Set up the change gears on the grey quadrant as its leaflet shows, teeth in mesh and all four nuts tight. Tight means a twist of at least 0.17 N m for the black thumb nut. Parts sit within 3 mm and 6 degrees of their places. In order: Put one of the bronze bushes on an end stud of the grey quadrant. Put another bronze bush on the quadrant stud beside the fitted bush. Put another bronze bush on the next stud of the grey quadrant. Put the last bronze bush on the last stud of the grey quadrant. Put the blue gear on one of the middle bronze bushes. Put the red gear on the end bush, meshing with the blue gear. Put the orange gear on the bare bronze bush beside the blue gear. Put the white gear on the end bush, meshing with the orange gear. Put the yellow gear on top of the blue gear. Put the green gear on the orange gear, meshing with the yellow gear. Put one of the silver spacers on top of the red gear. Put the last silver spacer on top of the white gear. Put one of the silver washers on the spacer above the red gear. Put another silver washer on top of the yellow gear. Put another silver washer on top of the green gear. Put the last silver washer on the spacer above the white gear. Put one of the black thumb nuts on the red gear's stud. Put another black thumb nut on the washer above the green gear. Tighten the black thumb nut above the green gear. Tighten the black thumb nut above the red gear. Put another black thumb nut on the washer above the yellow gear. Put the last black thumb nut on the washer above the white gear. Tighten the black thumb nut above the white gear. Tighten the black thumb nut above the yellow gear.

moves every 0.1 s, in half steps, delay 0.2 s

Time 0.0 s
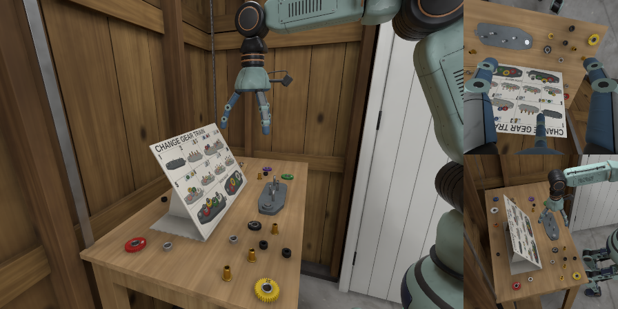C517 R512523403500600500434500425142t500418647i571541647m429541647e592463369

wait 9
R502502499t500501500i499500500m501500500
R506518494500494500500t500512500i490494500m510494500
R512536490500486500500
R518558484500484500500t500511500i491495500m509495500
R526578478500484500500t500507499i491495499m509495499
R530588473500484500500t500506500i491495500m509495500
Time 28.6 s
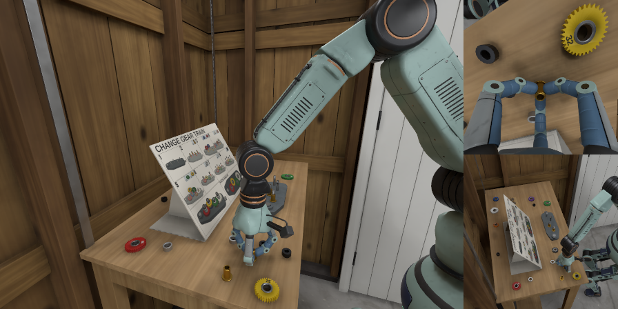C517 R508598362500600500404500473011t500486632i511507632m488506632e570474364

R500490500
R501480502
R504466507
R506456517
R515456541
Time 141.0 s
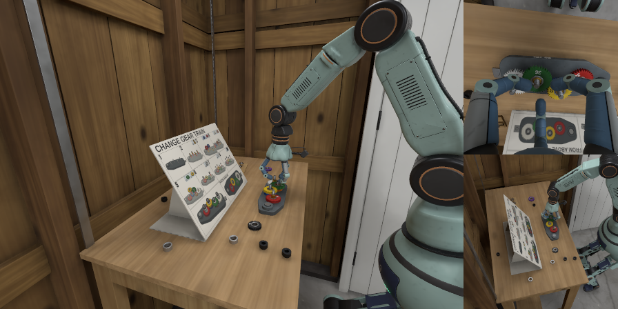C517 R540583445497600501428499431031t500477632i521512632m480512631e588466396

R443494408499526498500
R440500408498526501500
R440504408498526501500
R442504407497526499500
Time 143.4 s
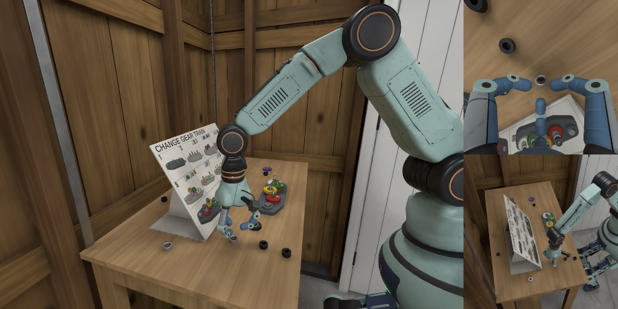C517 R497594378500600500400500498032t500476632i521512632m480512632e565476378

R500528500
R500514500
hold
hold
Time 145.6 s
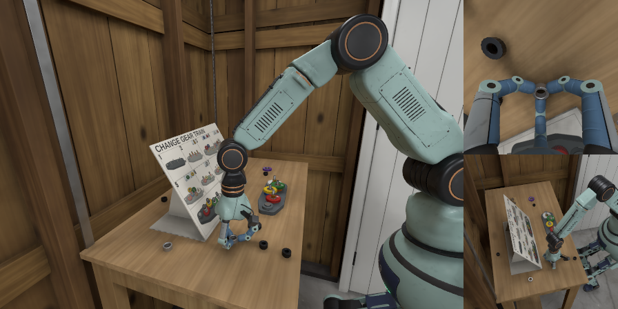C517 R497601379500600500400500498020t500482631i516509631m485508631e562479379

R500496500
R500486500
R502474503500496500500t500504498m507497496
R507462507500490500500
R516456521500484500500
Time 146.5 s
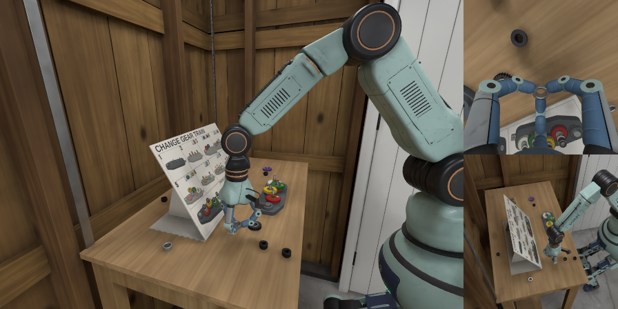C517 R502589385500600500401500486020t500482631i516508631m485509631e572472381

R553480570502482499500
R553482570500482500500
R553482570500484500500
R554482568502484499500
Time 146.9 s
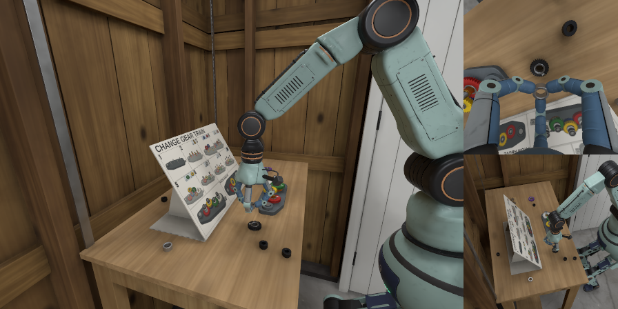C517 R512584398499600500403499475020t500482631i516508631m485509631e580468384

R555482569501482497500
R552482569501482497500
R547484565502482499500
R539488553502482499500
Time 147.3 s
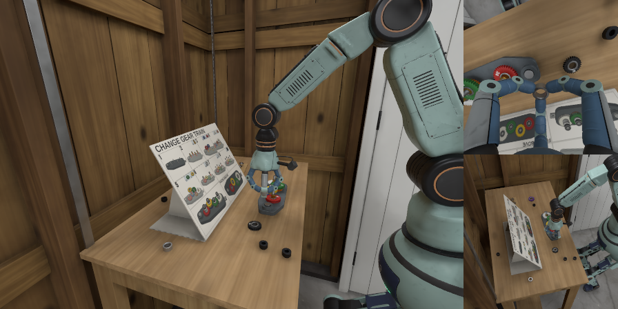C517 R525580415499600499408499461020t500482631i516508631m485509631e589464386

R531490540502484499500
R519494526502488499500
R509498511502494499500
hold
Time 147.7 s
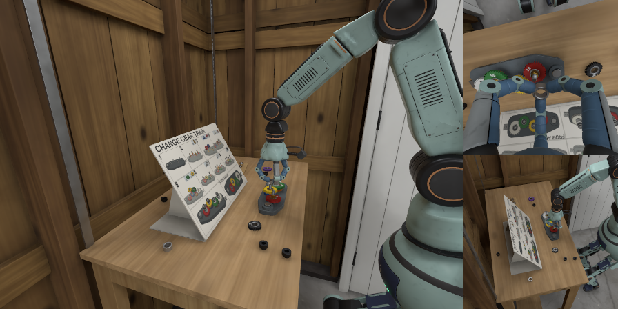C517 R533577425499600499414499450020t500482631i516508631m485509631e592463387

hold
hold
hold
R497514502
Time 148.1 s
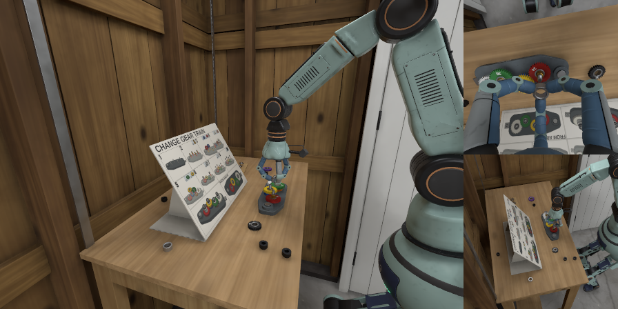C517 R534577426500600500414500448020t500482631i516508631m485509631e592463387

R494528506
R496540505
R498546501m506496496
R500540500
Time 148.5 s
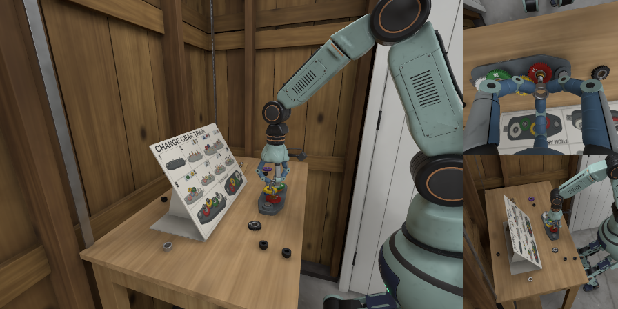C517 R533583427500600500414500448020t500482631i516508631m485509631e589464389

R500528500
R500516500
R500512500
R500512500
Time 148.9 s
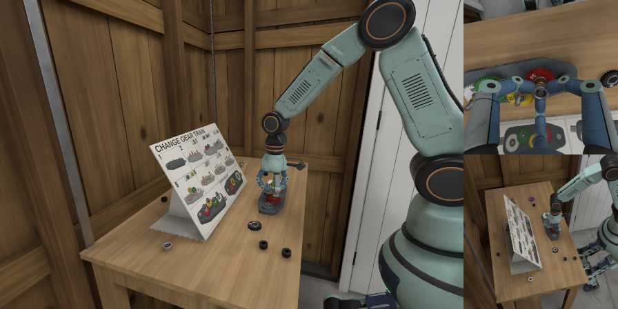C517 R533589427500600500414500448020t500482631i516508631m484508631e585466391

R500512500
R500512500
R500510500
R500508500
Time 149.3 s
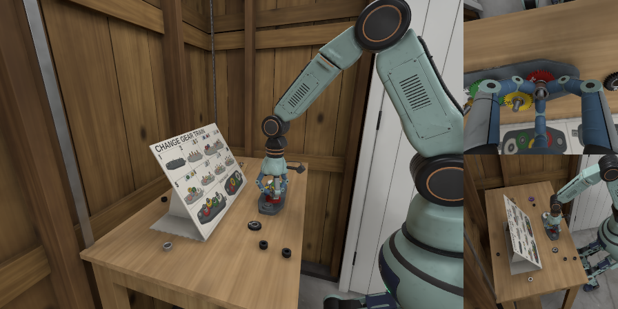C517 R533592427500600500414500448020t500482631i516508631m484508631e584467392

R500508500
hold
hold
Rt500504498i495496497m505497498
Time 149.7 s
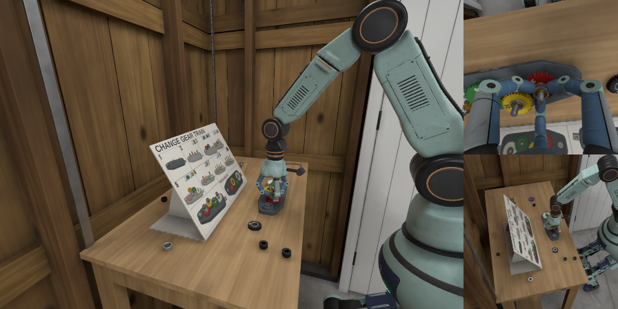C517 R533593427500600500414500448020t500482631i516508631m484508631e583468392

Rt500501499i498499499m502499499
Rt500499500i501500500m499500500
Rt500497500i503502500m497502500
Rt500496500i503502500m497502500
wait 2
Rt500499501i501501501m499501501
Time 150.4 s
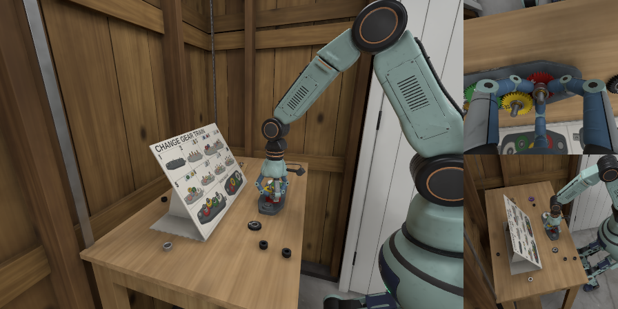C517 R533593427500600500414500448028t500478631i519510631m481510631e583468393

Rt500499501i501501501m499501501
R500498500t500499501
R500492500i501501501m499501501
R500476500
R499456498
R494430494500506500500
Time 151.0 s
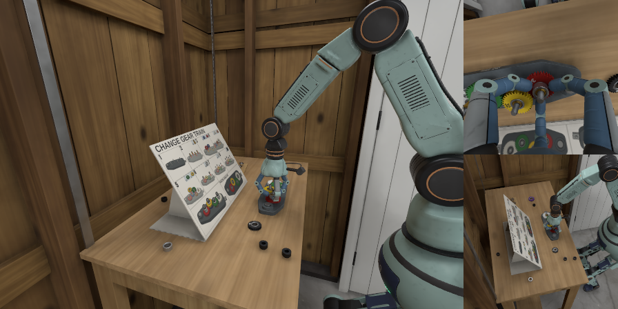C517 R533592427500600500414500448030t500476632i520511632m480511632e583467392

R486414485500514500500
R468414469500518500500
R448428450500518500500
R434454435499518498500
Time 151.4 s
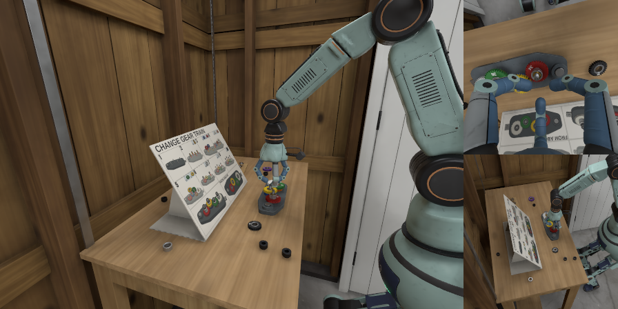C517 R530574423499600500410500456031t500476632i520512633m480511633e592462386

R426472427499518498500
R422488424498516501500
R421498423498516501500
R421502423498518501500
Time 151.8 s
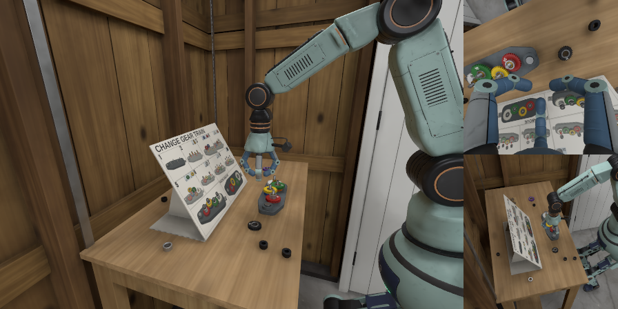C517 R516567410500600501406501467031t500476632i520512633m480511633e590463384

R421502423498518501500
R421500423498518501500
R421500423498518501500
R421502423498516501500
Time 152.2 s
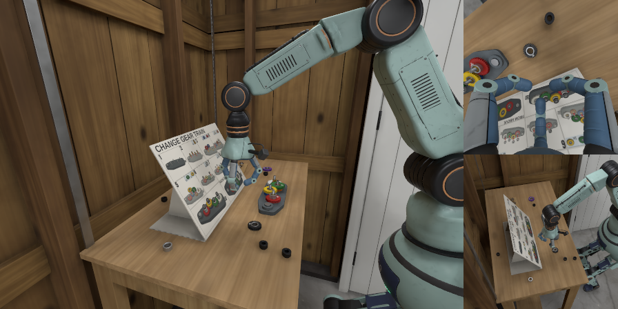C517 R497567392501600500402501481031t500476632i520512633m480511633e576469381

R421502423498516501500
R421502423498518501500
R419502424499518503500
R418500425499518503500
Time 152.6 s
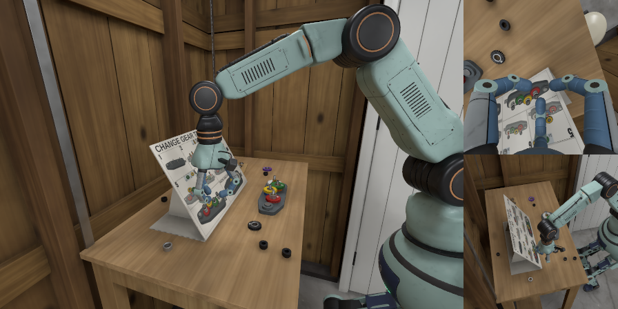C517 R480567375501600500400501494031t500476632i520512633m480511633e563478376

R416500430498518501500
R411500448498516501500
R412504471499516503500
R440516522499516503500
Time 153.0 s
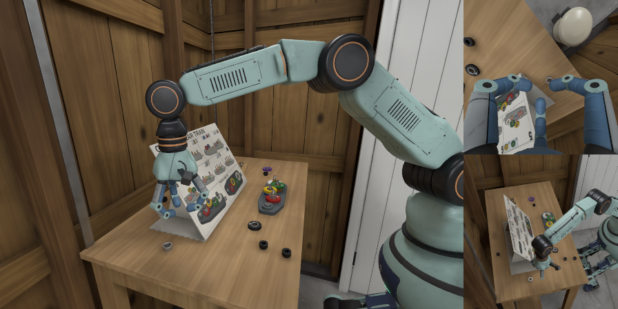C517 R464567362501600500400501506031t500476632i520512633m480511633e552489371

R475534569500516500500
R494558571500518500500
R498582544499518503500
R499580520501518502500
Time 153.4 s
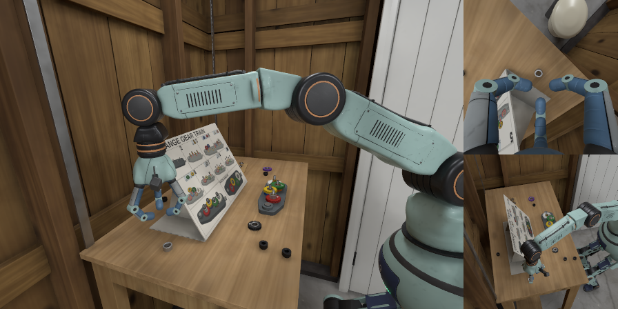C517 R454574370501600500402501520031t500476632i520512633m480511633e540506372

R500558507500516500500
R499530503500510500500
R500510500
hold
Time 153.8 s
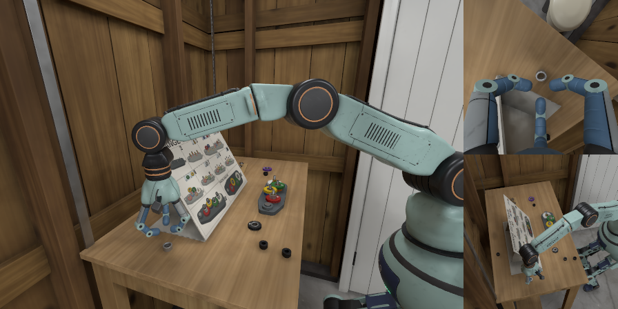C517 R453587372500600500405501531031t500476632i520512633m480511633e539508373

hold
hold
R499518503
R499538503
R499554503
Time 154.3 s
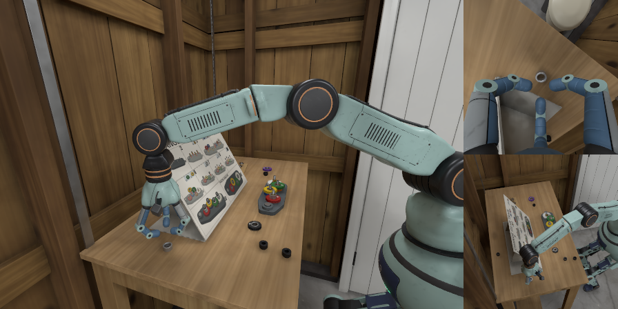C517 R454587372500600500405500531031t500476632i520512633m480511633e539509374

R499556503
R501542502
R500528500
R500512500
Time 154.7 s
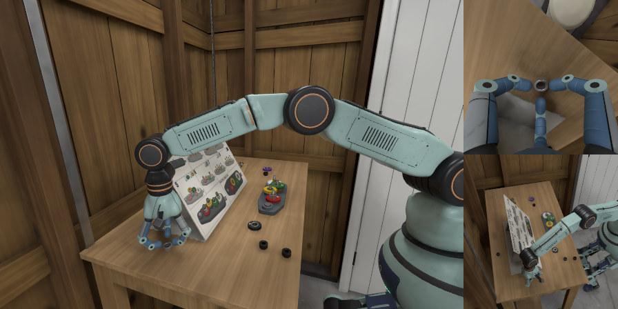C517 R454598373501600500405501531031t500476632i520512633m480511633e537512374

hold
R500500500
hold
Rt500505500i495497500m505498500
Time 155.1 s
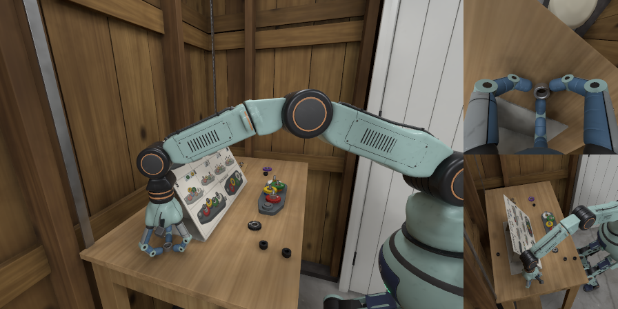C517 R454601373500600500405500531031t500476632i520512633m480511633e537513374

hold
Rt500505500m505497500
Rt500499500i499499499m501499499
Rt500503498i494497496m505497496
Rt500506495i489494492m510494492
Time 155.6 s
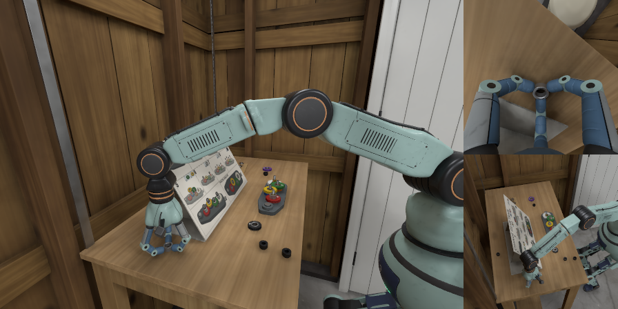C517 R454601373500600500405500531022t500481633i517510633m484510633e537513374

Rt500509495i488494492m512493492
Rt500507496m510494494
Ri490495494
Rm509495495
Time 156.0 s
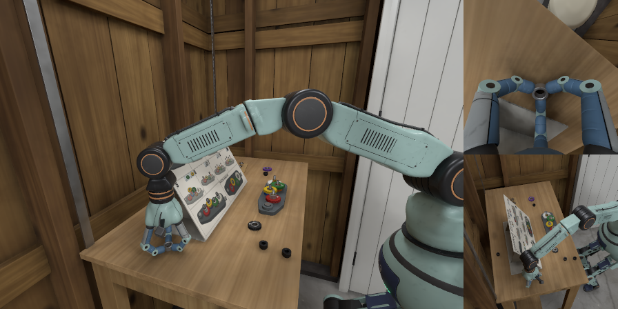C517 R454601373500600500405500531020t500482631i515508631m485509631e537513374

Rt500506497i491495495
Ri492496495m508495495
Rt500505497
Rm507495495
Ri493496496m507496496
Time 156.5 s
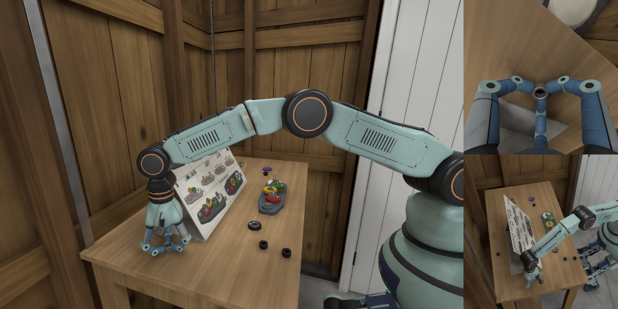C517 R454601373500600500405500531020t500482631i515508632m485509631e537513374

R500498500t500504498i493497496m506496496
R500492500
R500482500
R500466500500502500500
R501452497
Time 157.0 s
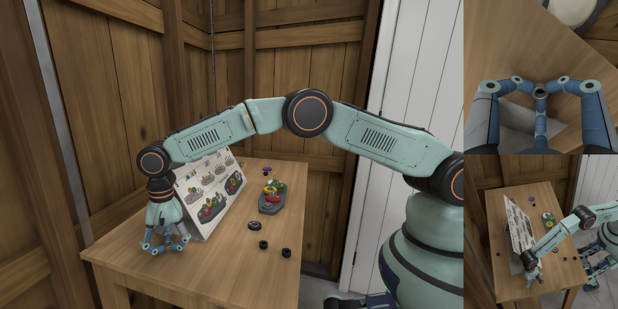C517 R454599373500600500405500531020t500481631i515508632m485509631e537512374

R499438491500502500500
R499426484500502500500
R498424468500502500500
R497432452500502500500
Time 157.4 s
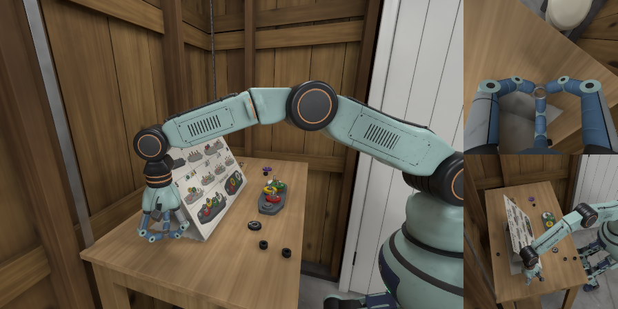C517 R453586371500600500405500533020t500481631i515508632m485509631e539508373

R495452434
R497474426500502500500
R513490436
R537496462499502498500
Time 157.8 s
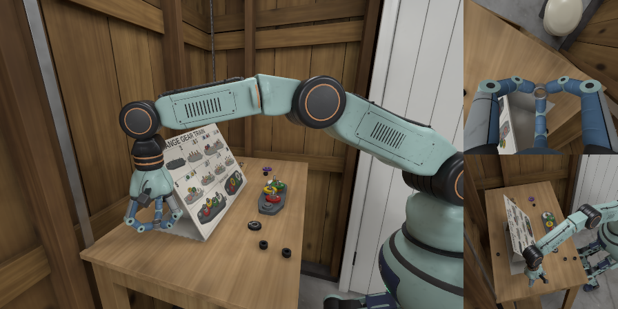C517 R453575358499600500406499534020t500481631i515508632m485509631e539508366

R554498506500502500500
R560500544500502500500
R561500565499502498500
R559500569499502498500
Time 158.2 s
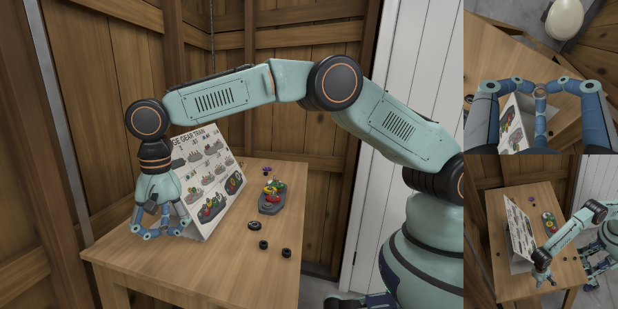C517 R463575357499600500406499535020t500481631i515508632m485509631e548494368

R556500571500502500500
R554498572
R553498570502502499500
R553500570501504497500
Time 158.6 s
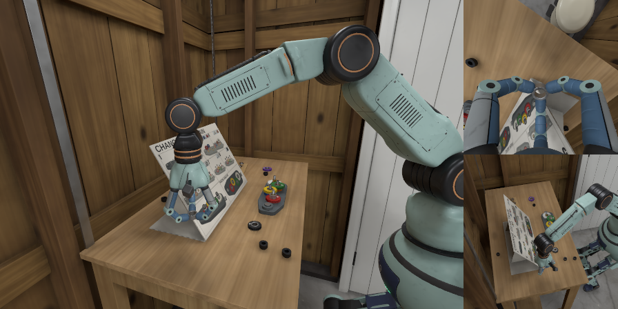C517 R475575373499600500407499536020t500481631i515508632m485509631e558483375

R553500570t500505497i494496496
R552500569500502500500
R555500569
R554500572502502499500
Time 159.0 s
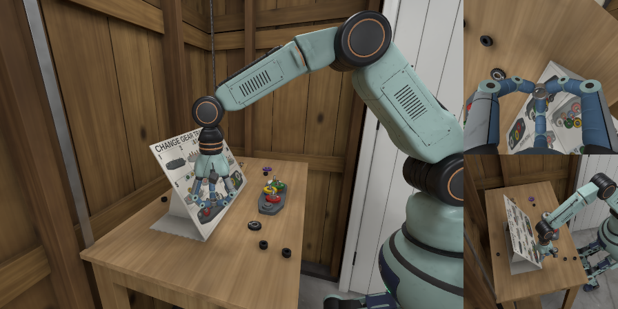C517 R485575386500600500408500538020t500481631i515508632m485509631e564477380

R553500570
R552500569502502499500
R553500570
R553500570500502500500
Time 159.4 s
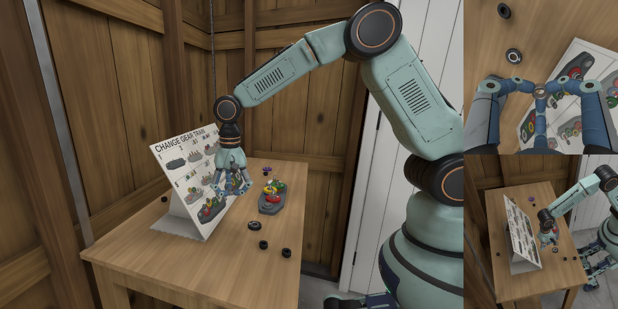C517 R497575401499600500408499539020t500482631i515508632m485509631e572472384

R553500570499504498500
R553498570
R553500570502502499500
R553500570
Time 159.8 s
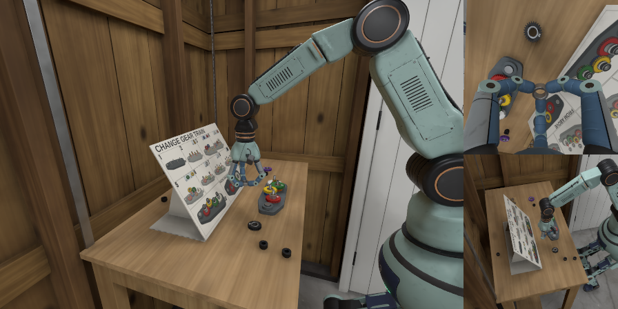C517 R510575418500600499409500541020t500482631i515508632m485509631e580468389

R555500569502502499500
R554500572m505496497
R553500570502502499500
R552500569
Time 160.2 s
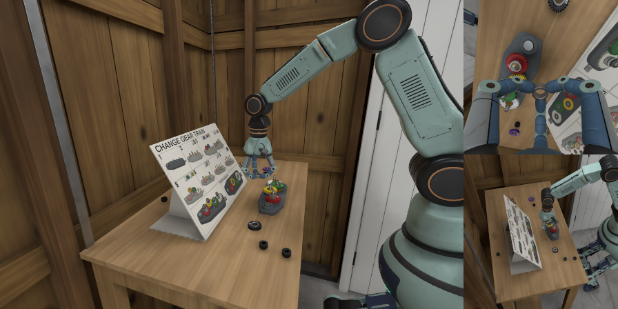C517 R522575434499600500409500542020t500482631i515508632m485509631e584467392

R553502570502502499500
R553502570
R551504567502502499500
R543508558502504499500
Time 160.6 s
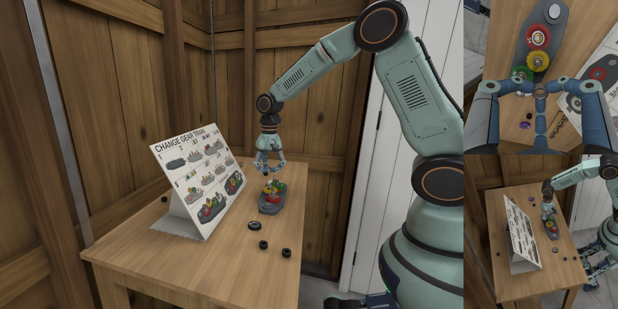C517 R534575449499600500410500543020t500482631i515508632m485508632e587467396

R531512544
R521512529
R511508514
hold
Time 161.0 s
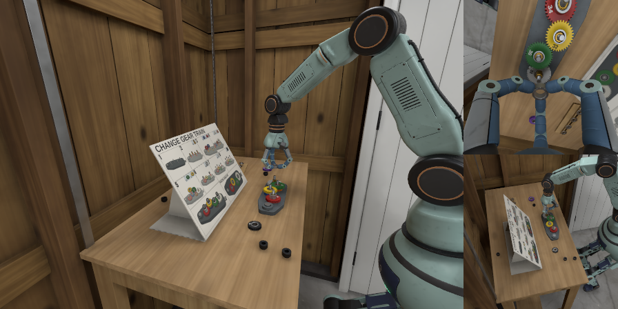C517 R541577459500600500411500545020t500482631i515508632m485508632e587468400

hold
hold
hold
R497514499
R494530502
